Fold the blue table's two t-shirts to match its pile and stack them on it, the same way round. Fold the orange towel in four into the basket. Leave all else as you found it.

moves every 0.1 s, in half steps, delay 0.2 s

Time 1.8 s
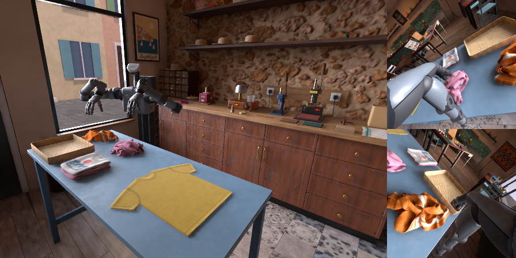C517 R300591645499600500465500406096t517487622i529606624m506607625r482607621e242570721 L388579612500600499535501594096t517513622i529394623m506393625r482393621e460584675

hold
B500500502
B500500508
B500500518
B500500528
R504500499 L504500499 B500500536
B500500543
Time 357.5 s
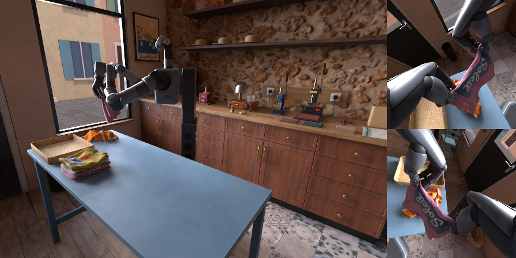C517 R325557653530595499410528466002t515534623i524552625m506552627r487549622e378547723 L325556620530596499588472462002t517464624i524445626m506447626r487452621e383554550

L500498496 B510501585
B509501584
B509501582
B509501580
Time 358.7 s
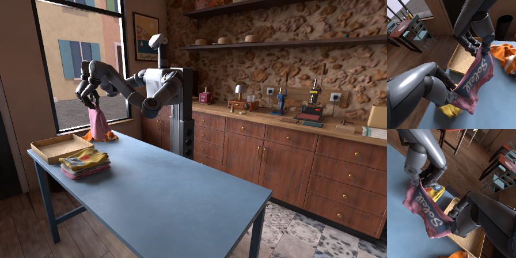C517 R336557557523595519454528416002t516533624i524552625m506551626r487548621e331547645 L358556532523596519592472529002t516464624i524445625m506446626r487452621e446554516

B504501543
B504501537
R497498506 B504501531
B503501524
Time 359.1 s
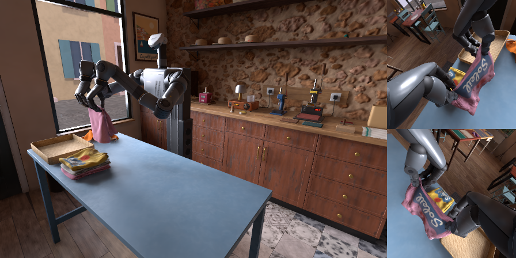C517 R346557539520595523467528410002t517533624i524552625m506551626r487548621e328547627 L371556518520596522586472542002t516464624i524445625m506446626r487452621e460554515

B502501518
R494498505500502500500 L498498501 B501501512
R495498506
hold
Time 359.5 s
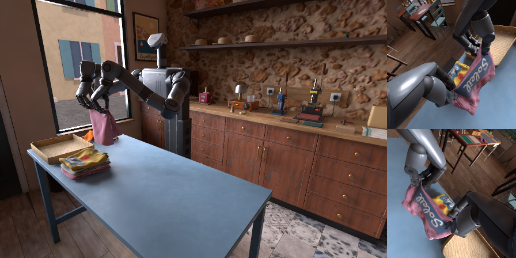C517 R352557531519595524473528408002t517533624i524552625m506551626r487548621e328547620 L379556512518596523583472548002t516464624i524445625m506446626r487452621e466554515

hold
hold
hold
R500500500 L500500500500500500500 B500500500
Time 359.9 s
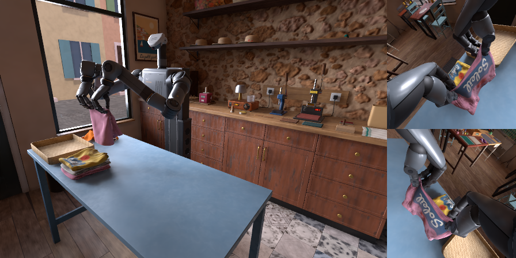C517 R352557532519595524473528408002t517533624i524552625m506551626r487548621e328547620 L379556512518596523583472548002t516464624i524445625m506446626r487452621e466554515

hold
hold
hold
hold
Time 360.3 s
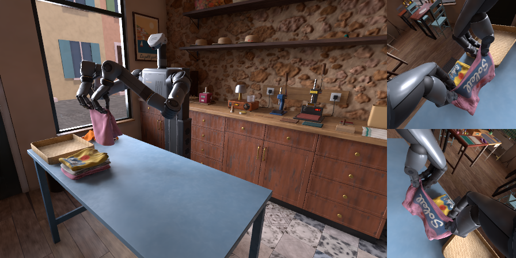C517 R352557531519595524473528408002t517533624i524552625m506551626r487548621e328548620 L378556512518596523583472548002t516464624i524445625m506446626r487452621e466554515

hold
hold
hold
hold
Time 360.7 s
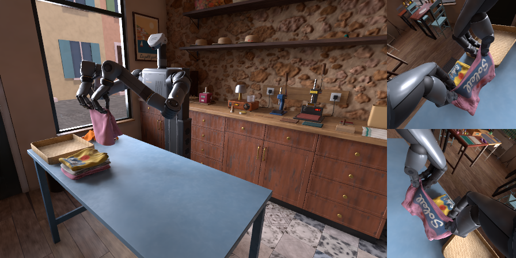C517 R352557531519595524473528408002t517533624i524552625m506551626r487548621e328548620 L378556512518596523583472548002t516464624i524445625m506446626r487452621e466554515

hold
hold
R491508502 L493510498e505490494
R483520501502500499500 L485522497502500499500e507482490
R473534498503502498500 L475534494503500498500e496490495
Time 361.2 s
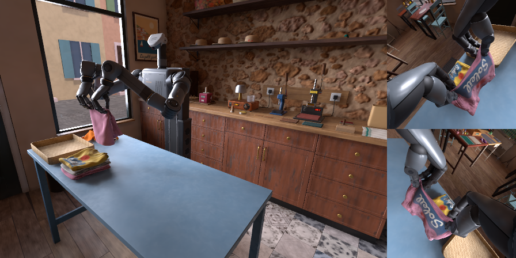C517 R352558531519595524473528408002t517533624i524552625m506551626r487548621e328548620 L378557512518596523583472548002t516464624i524445625m506446626r487452621e466553515

R466544495505502496500 L468544491505502496500
R467552493505500496500 L469552489505502496500
R473554488505500496500 L473554485503500498500
R481554485 L481556482503500498500
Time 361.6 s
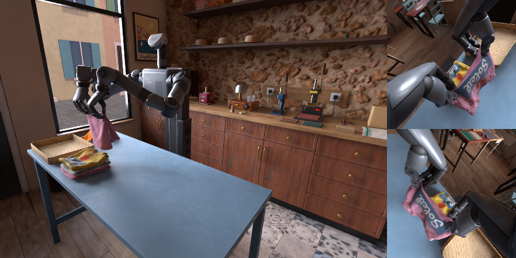C517 R346567530522594526473532409002t517533624i524552625m506551626r487548621e328550622 L372566510521594526583469546002t516464624i524446625m506446626r487452621e464553515

R485550484502500499500 L484554479
R486542485502500499500 L488544481
R490530490 L492532489499500498500
R493516498 L495516494
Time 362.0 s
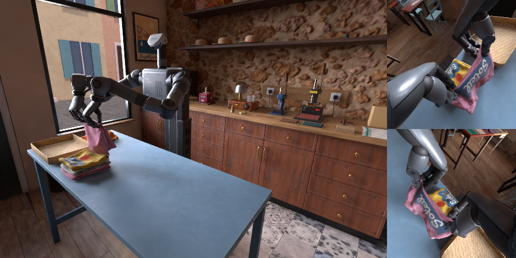C517 R342578527523593528473534410002t517533624i524552625m506551626r487548621e330553621 L368577507522593528583467546002t516464624i524446625m506446626r487452621e462555516

L499504498500500500500
R498498501
hold
hold
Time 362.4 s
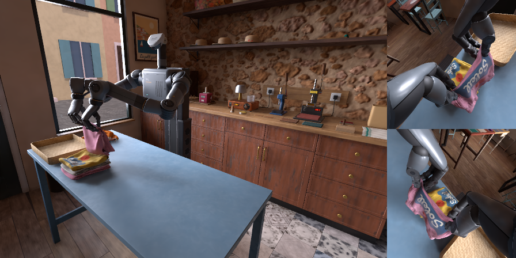C517 R342580526523593528473534410002t517533624i524552625m506551626r487548621e330554621 L367579506523593528582466545002t516464624i524446625m506446626r487452621e462555517

hold
hold
L502498499
hold
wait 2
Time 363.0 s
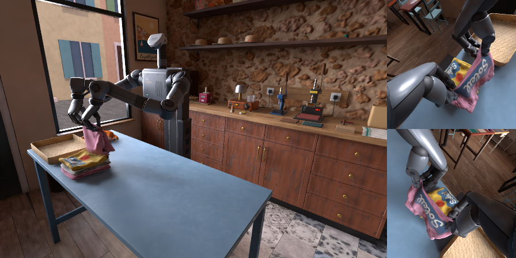C517 R342580526523593528473534410002t517533624i524552625m506551626r487548621e330554621 L367579506523593528582466546002t516464624i524446625m506446626r487452621e462555517

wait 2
R494504495502500499500 L494504492
R486510485 L488510484502500499500
R481516475502500499500 L481516475
R476522468503500498500 L476522468503500498500
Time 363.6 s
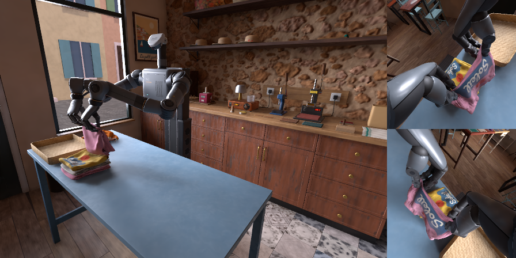C517 R340582524524593529473535410002t517533624i524552625m506551626r487548621e331553619 L365580504523593529582466545002t516464624i524446625m506446626r487452621e460555517

R472524466 L473526465
R473526468502500499500 L473528468500500497500
R476526468 L474526469
R476528468 L474528469500500500500
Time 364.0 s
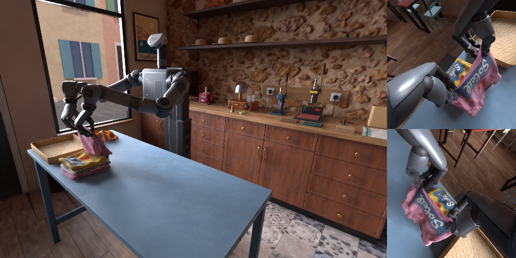C517 R335586517525592531474537411002t517533624i524552625m506551626r487548621e333552613 L360585497525592530582463545002t516464624i524446625m506446626r487452621e454552518

R476530468500500500500 L476530468
R477532470 L477532470
R478532471 L477532473
R478534474 L478534474
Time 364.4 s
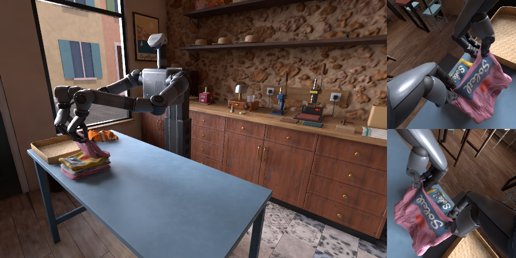C517 R329594510526591531474538411002t517533624i524552625m506551626r487548621e337550606 L354593490525592531582463544002t516464624i524446625m506446626r487452621e446550520

R479536476498500501500 L479536476498500501500
R482538476497500502500 L479538476497500502500
R485540477 L480540477
R485542481495500504500 L483542481497500502500
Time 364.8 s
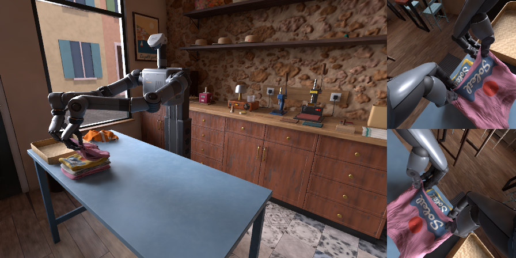C517 R325601505525592531474537411002t517533624i524552625m506551626r487548621e341548599 L350599485524592530582464545002t516464624i524446625m506446626r487452621e438547524

R487542483494500505500 L485542484495500504500
R489542486495500504500 L487542487494500505500
R492534489495500504500 L490536490494500505500
R494524492496500505500 L494526492495500504500e466476528
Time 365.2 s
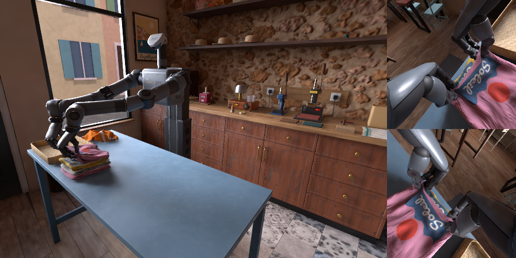C517 R322610501523593528473534410002t517533624i524552625m506551626r487548621e347548594 L347609481522593528583467545002t516464624i524446625m506446626r487452621e429543530

R498514497 Le481482517
R500504500498500501500 L499500496
hold
hold
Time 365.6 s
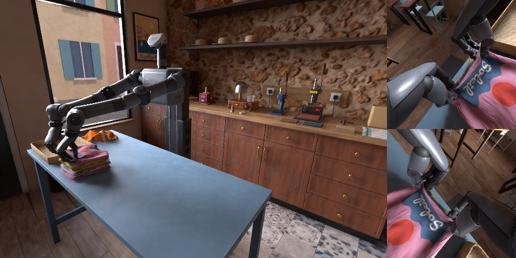C517 R321614500521594526472531409002t517533624i524552625m506551626r487548621e349548592 L346612480520594526583469546002t516464624i524446625m506446626r487452621e424540534

hold
hold
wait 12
R502498499498500501500t504534485i498477489m500487493r500500499 L500500500498500501500t505466484i498522490m500513493e512512489
R500498497497500502500t503522492i499489495m500496496r499506501 L499500498497500502500t503478491i499511495m500505496r499494501e525520481
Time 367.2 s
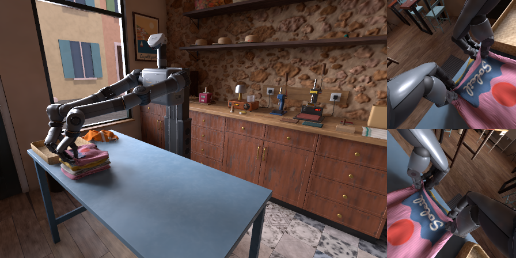C517 R321614500521594526472531409002t517533624i524552625m506551626r487548621e348548593 L346612480520594526583469546002t516464624i524446625m506446626r487452621e424540533

R498500497497500502500t501503498i501508500m500512500r499516501 L499500496495500504500t501499499i501495499m500492499r499487500e530522480
R498500497495500504500t500492500i501512499m500514499r498519500 L499500496494500505500t501511500i501485500m500488499r498483501e529524478
R498500497494500505500t500489500i502517499m500513499 L499498496494500505500t501513500i501485499m500487498r499488499e527522482
R498500497494500505500t500488501i501515498m500510498r499508499 L498498497494500505500t501513500i501488499m500490499r499491499e522516486
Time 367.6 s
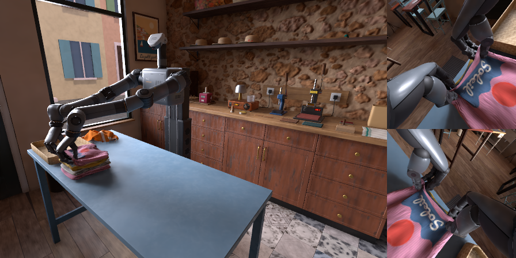C517 R321613499519596523471527408014t517531623i525561625m506563626r486564621e348549594 L345612479518596522584473547016t517469623i525436625m506436625r486437622e430545529

R498498497494500505500t500495500i501507499m500505499 L498498497495500504500t500505500i500496499m500496500
R499498496494500505500t500499500i500501500r500501500 L498500497495500504500t500501500i500501500
R498500497495500504500i500498501 L499500496495498506500t500498500
R496500495495500504500 L499500496495500506500m500501500
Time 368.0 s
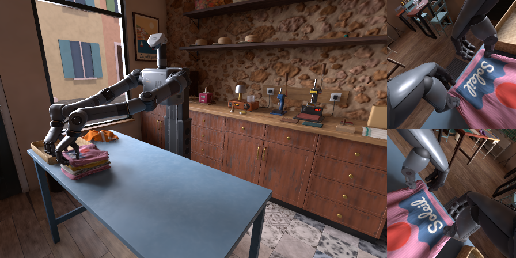C517 R320613498515597518471522407030t517524623i526570624m506570624r485569621e346551597 L344612478515597518585478548030t517477623i526430624m506430624r485431621e434547527

R498500497495500504500 L498500497495500504500
R499496498495500504500 L498496497497500502500
R496478498494500505500 L498480497494500505500
R493460498490500507500 L498460494490500507500
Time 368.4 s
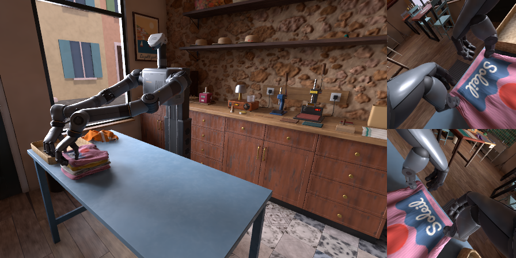C517 R320613497513598515470519406029t517524623i526569625m506570624r485569621e345552598 L344612477512598515585482549028t517475623i526431624m506431624r485431621e437549526

R496452501490500507500 L504452495490500507500
R499450506492500506500e473496528 L507450500492500506500
R501452512494500505500 L511452504495500506500
R504454515495500504500 L513454507496500505500
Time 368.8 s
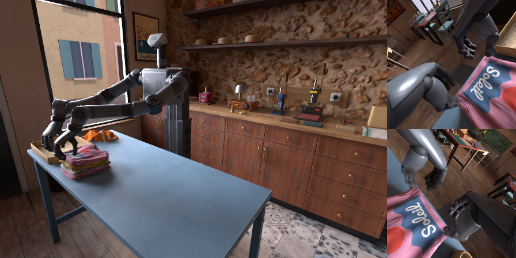C517 R318602497507599508469510405029t517524623i526569625m506570624r485569621e340553604 L344601476506599508586491550028t517475623i526431624m506431624r485431621e444550522

R506454518495500504500 L516456511495500504500
R507458520495500504500 L518460514495500504500
R505476514 L513474510
R504492505 L505492504
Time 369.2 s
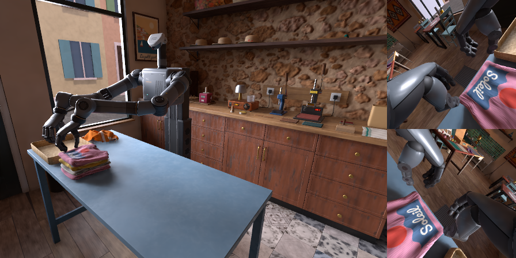C517 R320593501504600504469505405029t517524623i526569625m506570624r485569621e336553610 L348592479503600504586496551028t517475623i526431624m506431624r485431621e452552518

hold
hold
hold
hold
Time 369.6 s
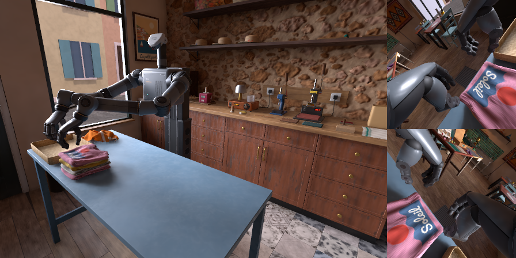C517 R320593501504600505469506405029t517524623i526569625m506570624r485569621e335553611 L348592479503600505586495551028t517475623i526431624m506431624r485431621e453552518

hold
L498498501
hold
hold
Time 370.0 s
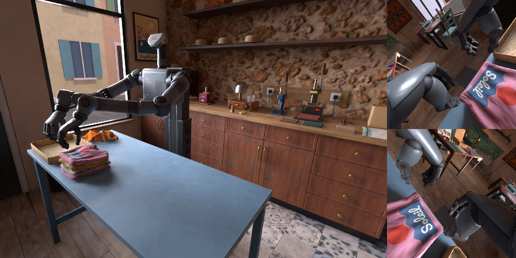C517 R320593501504600505469506405029t517524623i526569625m506570624r485569621e335553611 L348591479503600505586495550028t517475623i526431624m506431624r485431621e453552518

hold
hold
B496500500
B484500500
L502498503 B468500500
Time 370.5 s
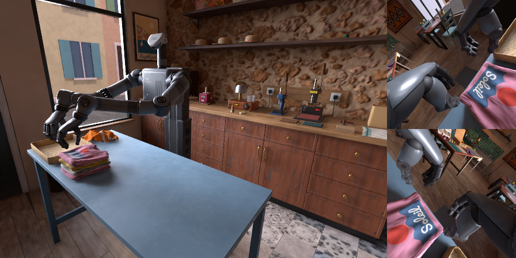C517 R320593501504600505469506405029t517524623i526569625m506570624r485569621e336553611 L348592479503600505586495550028t517475623i526431624m506431624r485431621e453551518

B456500500
B449500500
R513486517 B449500501
B456500501
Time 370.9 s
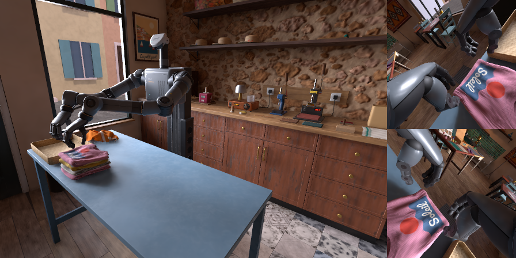C517 R329594514505600505469507405029t517524623i526569625m506570624r485569621e346553627 L357593492504600505586494550028t517475623i526431624m506431624r485431621e465552532

B468500501
B485500500
hold
hold
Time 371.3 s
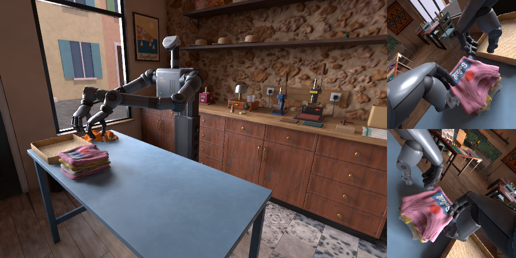C517 R342590529503600503469504405029t517524623i526569625m506570624r485569621e355553637 L369589507502600503586496550028t517475623i526431624m506431624r485431621e473552544

hold
hold
hold
hold
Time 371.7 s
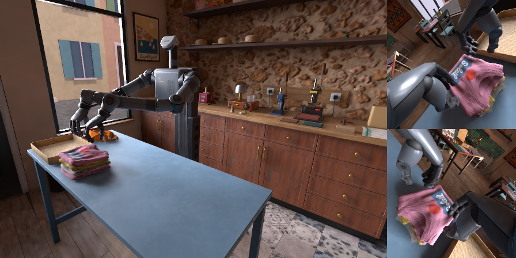C517 R339594525505600505469506405029t517524623i526569625m506570624r485569621e355553636 L366592503503600505586495550028t517475623i526431624m506431624r485431621e472552543

hold
hold
hold
R495490524498500501500t500498500i500503500m500502500r500503500 L508494514498506501500t499503500i500497500m500498500r500497500
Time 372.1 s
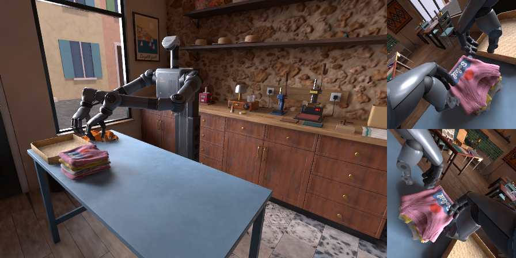C517 R339593526504600505469506405029t517524623i526569625m506570624r485569621e355553636 L367592504503600505586495550028t517475623i526431624m506431624r485431621e472552543

R485484547t500497500m500503500r500504500 L515490526498514501500t499504500i500496500m500497500r500496500
R472482569498500501500 L521492537498522501500m500497500
R465480582497500502500r500501500 L520494545500528503500t500502500
R460480589497500502500 L519496551498532504500
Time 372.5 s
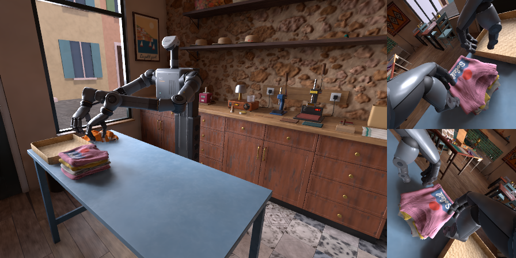C517 R337591533504600504469505405033t517522623i526572625m506572624r485572621e351554645 L369591508503600504590496544033t517478623i526428624m506429624r485428621e477553542

R459480592497500502500 L518494557498532504500
R460480593 L518496559498530501500
R459484592498500501500 L515498559498530501500
R456490591497500502500 L512500561500532503500
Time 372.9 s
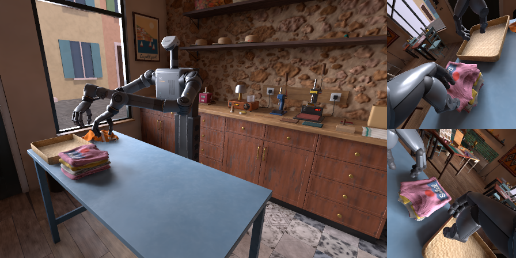C517 R328587552501600501469501405035t517521623i526572625m506573624r485573621e346555665 L373590519501600501598499522035t517479623i526427624m506428624r485427621e484556542

R455496590e495478589 L510500563500532503500
R455498590 L509500564498530501500
R452498589500500500500 L508502567498530501500
R452500589 L505506572500532500500
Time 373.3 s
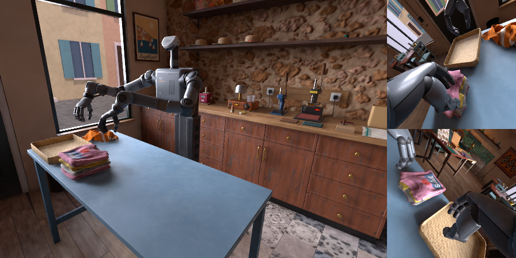C517 R319585572500600499469499405035t517521623i526572625m506573624r485573621e345551685 L376590533499600499600501498035t517479623i526427624m506428624r485427621e488557542

R452502589 L500512578500532500500
R451502588 L493518583500530500500
R450500586 L492524584502528499500
R450500586 L488528583502528499500
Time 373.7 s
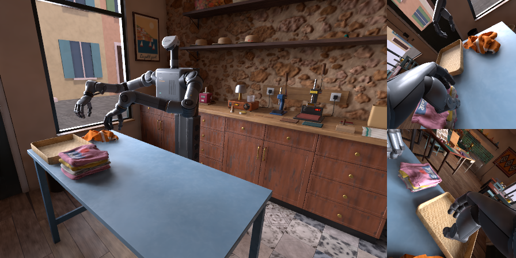C517 R308585592500600499469499405035t517521623i526572625m506573624r485573621e348545701 L376592549498600498597501475035t517479623i526427624m506428624r485427621e488559543

R448500587 L485530582500528500500
R448502587501500502500 L482532582500526500500
R450502586 L481532580500524500500
R447502586 L480534579500524500500
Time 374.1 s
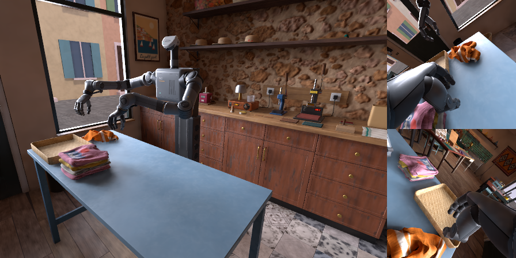C517 R297585611500600499469499405035t517521623i526572625m506573624r485573621e352539712 L373598567499600499589501455035t517479623i526427624m506428624r485427621e482562547

R448500583 L479534574501522502500
R458500567 L482526562501518502500
R471500547500500500500e504494509 L487518543500514500500
R485500524 L494510522
